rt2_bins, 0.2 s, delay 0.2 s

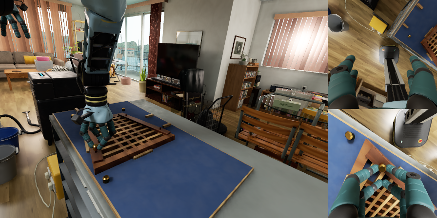R 220 -373 69, -1 -1 -100, 2 100 -1, 12, tips 19 -14 131, 19 14 130, -19 6 128, -19 -6 128. L 385 144 378, 0 0 -100, 0 -100 0, 112, tips 19 66 131, 19 -66 131, -19 -66 131, -19 66 131. Base. Camera -172 -666 372, 91 21 -35, 25 -97 8

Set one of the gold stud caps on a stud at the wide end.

0 128 128 125 128 128 128 255 128 128 128 128 128 128 128 128 128 128 128 128 128 128 128 128 128 128 0 128 128 128 128 128 128 128 128 128 128 128 128 128 128 128
